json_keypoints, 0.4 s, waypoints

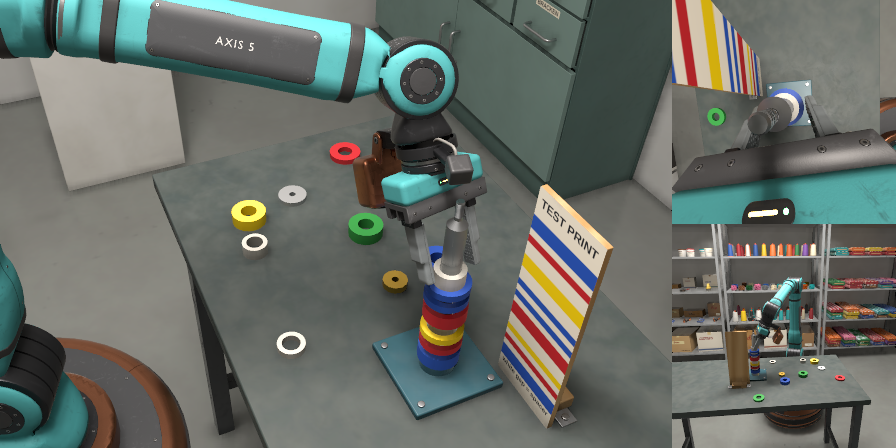R 565 -382 193, 0 -45 -89, -100 0 1, 57. Camera 119 -851 812, 39 64 -66, 85 -52 1
{"arm": {"points": [565.8, -328.4, 300.7, 603.7, -382.1, 193.1, 526.7, -382.1, 193.6]}}

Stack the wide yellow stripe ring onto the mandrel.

{"arm": {"points": [565.3, -269.5, 300.4, 612.0, -323.6, 193.4, 519.0, -324.0, 193.3]}}
